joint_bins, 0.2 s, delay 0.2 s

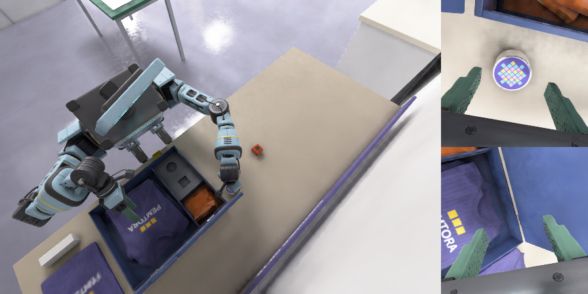R joints 149 40 -74 102 84 -101 -29, 557 -197 1137, 57 -1 -82, 82 0 57, 70. L joints 129 19 -93 59 95 -92 -50, 657 159 869, -1 0 -100, -100 0 1, 80. Torso joints 305. Base. Camera 871 -13 1850, -37 25 -89, 66 75 -6

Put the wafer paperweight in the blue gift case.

128 128 128 128 128 128 128 162 126 129 121 131 129 137 130 179 129 128 128 128
